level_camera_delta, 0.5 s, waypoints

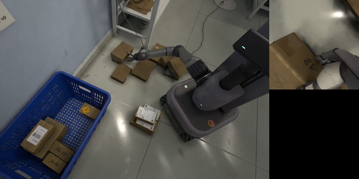R 27 1026 883, -83 8 55, 7 100 -5, 63, tips 13 2 106, 17 80 107, 3 76 105, -11 77 102. Base. Camera 1104, 9 89 45, 100 -10 0

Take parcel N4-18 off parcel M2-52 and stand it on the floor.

R517464490488500483485t501529499i500486501m500487498r500494500 B500500500
